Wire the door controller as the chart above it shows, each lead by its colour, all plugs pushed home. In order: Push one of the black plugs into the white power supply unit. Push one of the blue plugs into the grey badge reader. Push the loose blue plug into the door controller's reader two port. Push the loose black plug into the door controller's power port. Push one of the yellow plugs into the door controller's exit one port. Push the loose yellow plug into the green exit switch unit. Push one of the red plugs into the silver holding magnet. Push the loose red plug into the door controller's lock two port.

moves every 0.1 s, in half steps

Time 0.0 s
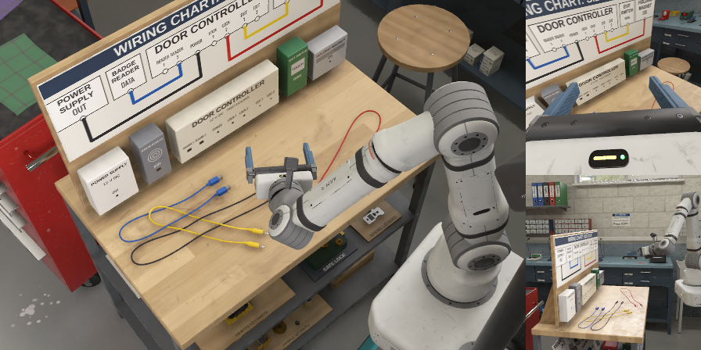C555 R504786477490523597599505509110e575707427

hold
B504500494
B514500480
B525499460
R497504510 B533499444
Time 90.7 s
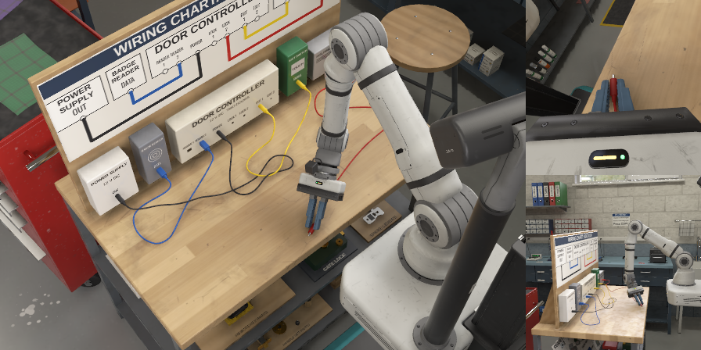C555 R525875480476562425411516542011e546747513

hold
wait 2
R500490500
R499482502500502500500
R495474509500512500500
R487470517498522499500
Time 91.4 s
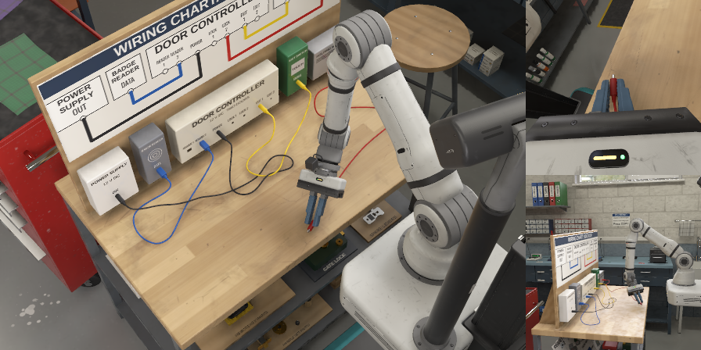C555 R524871481472562427413516547011e547744512

R481466527498532499500
R476466536500538500500
R472466541500540500500
R469468542500540500500
R467472543500540500500
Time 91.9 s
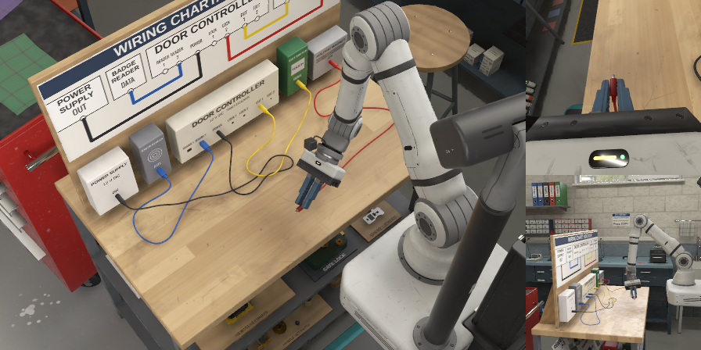C555 R517862491450562439433517573011e555736509

R465474547501540503500
R465476549501540503500
R466478551502540501500
R465480553502540501500
R464480555501540503500
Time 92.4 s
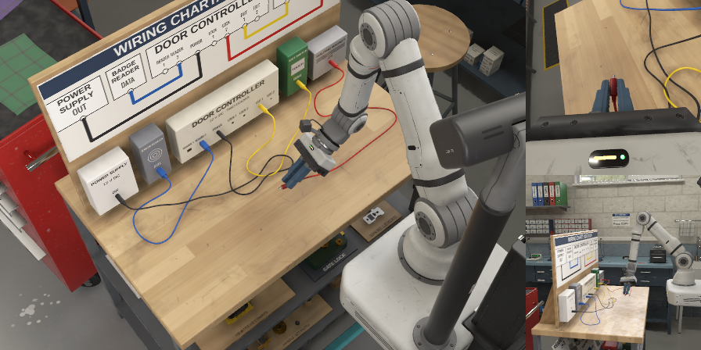C555 R508857504432562461462516591011e559731506

R464482557501542503500
R465486559502542501500
R465488559504540501500
R465488559504540501500
R469488561501540503500
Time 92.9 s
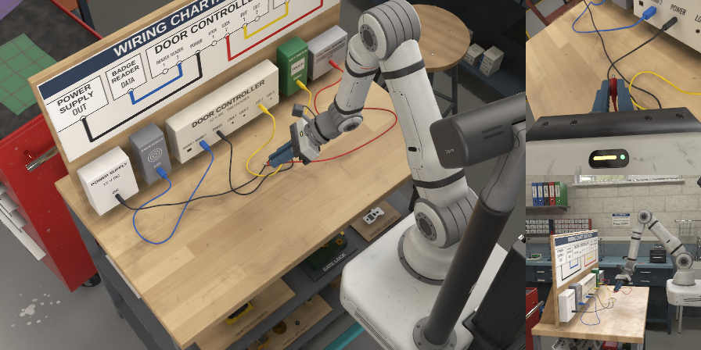C555 R499853519422561489497514599011e558729503

R470490563501540503500
R470492563502540501500
R471494562502540501500
R475496561502542501500
R477498562502542501500
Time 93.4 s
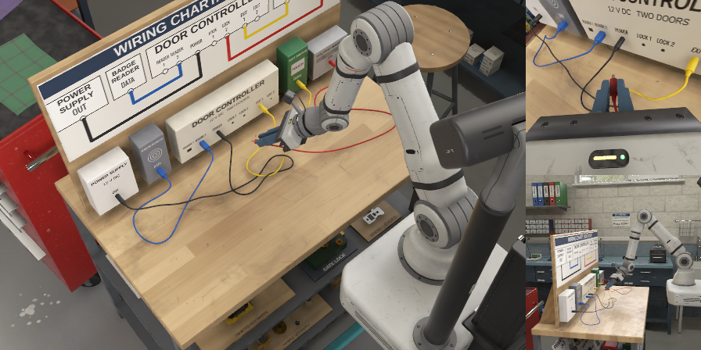C555 R492851535422560518532514594011e554729500

R479502561500540500500
R483504558499540502500
R485508556497540501500
R489512553496540500500
R491516548495538502500
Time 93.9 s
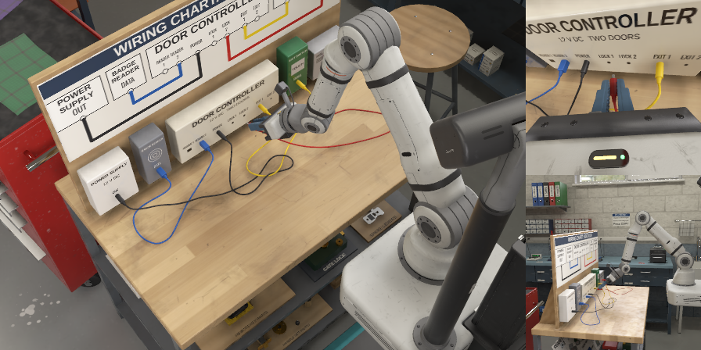C555 R488853549432560542562517577011e548731499

R493518540493536502500
R494518534493532502500
R495516524495524502500
R497510514497514501500
hold
